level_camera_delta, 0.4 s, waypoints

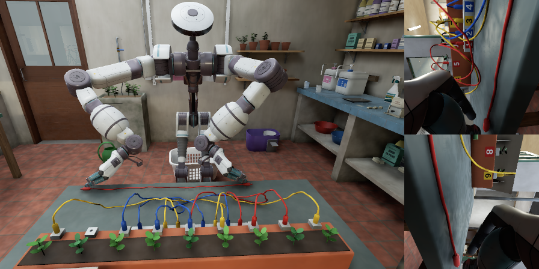R -503 560 773, -84 52 -13, 6 -15 -99, 2, tips 21 42 153, 24 75 155, 9 54 93. L 194 560 809, 85 52 -5, -3 15 99, 3, tips 22 -41 153, 24 -74 155, 9 -54 93. Base. Camera 602, 0 39 92, 100 0 0

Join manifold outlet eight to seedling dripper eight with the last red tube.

R503530499500499500501t500500500i500501501m500500500 L496529499500500500501t500500500i500499500m500500499
